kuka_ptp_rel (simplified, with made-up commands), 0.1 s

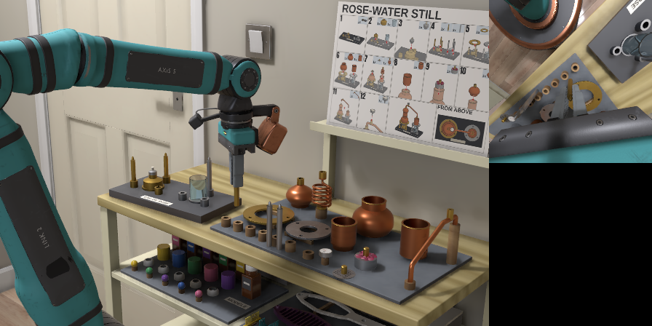R joints -3 -23 125 -1 78 22, 415 17 117, 0 -1 -100, 31 95 -1, 9. Camera -443 -1133 598, 58 76 -29, 79 -61 0

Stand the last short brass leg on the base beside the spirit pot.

PTP_REL {A1 -3.95, A2 0.01, A3 -0.41, A4 0.01, A5 0.41, A6 3.95}
GRIP(0.0)
